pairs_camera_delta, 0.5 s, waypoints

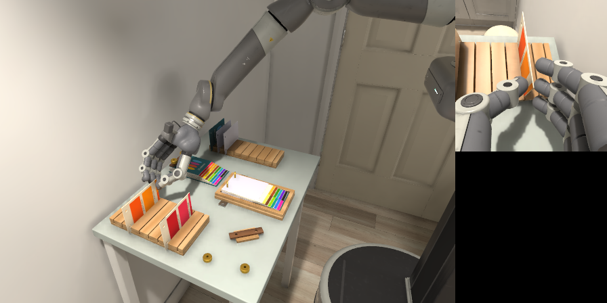R -197 77 825, -52 85 -6, -79 -46 41, 7, tips 0 -16 176, 30 14 178, 0 14 178, -30 14 178. Base. Camera 599, -1 -85 -53

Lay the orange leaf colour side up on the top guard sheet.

position x=+0 y=+0 z=+0 grip=-7 thumb thumb_x=+0 thumb_y=+5 thumb_z=+0 index index_x=+0 index_y=-5 index_z=+0 middle middle_x=+0 middle_y=-5 middle_z=+0 ring ring_x=+0 ring_y=-5 ring_z=+0 | base forward=+0 left=+0 turn_left=+0.0
